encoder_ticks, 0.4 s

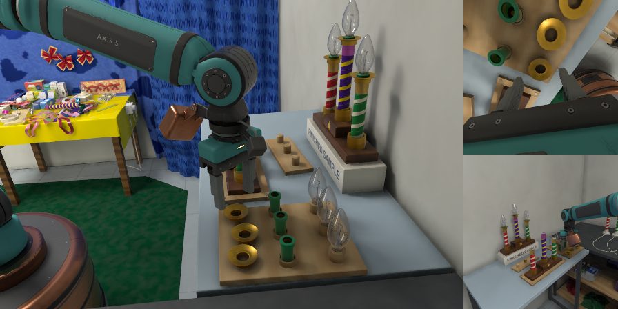R joints 25 20 88 0 71 -152, 772 -335 64, 0 1 -100, -80 -60 0, 63. Camera 739 -896 430, 5 89 -45, 99 -9 -6
2328,2275,3054,2046,2861,323,63

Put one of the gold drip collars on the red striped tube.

2327,2280,3066,2041,2842,327,60
